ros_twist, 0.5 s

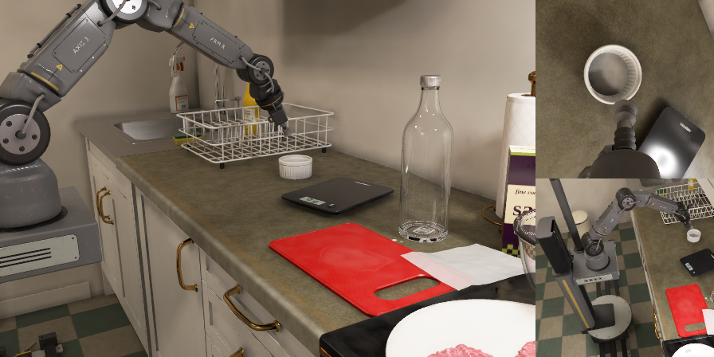R 707 106 1029, 49 8 -87, 82 -38 43, 40. Base. Camera 43 -1072 1289, 44 86 -27, 89 -46 -3

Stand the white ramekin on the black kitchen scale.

twist: {linear: {x: 0.013, y: 0.009, z: -0.044}, angular: {x: -0.05, y: 0.29, z: 0.00}}
gripper: {position: 0.000}
cmd_vel: {linear: {x: 0.000, y: 0.000}, angular: {z: 0.000}}
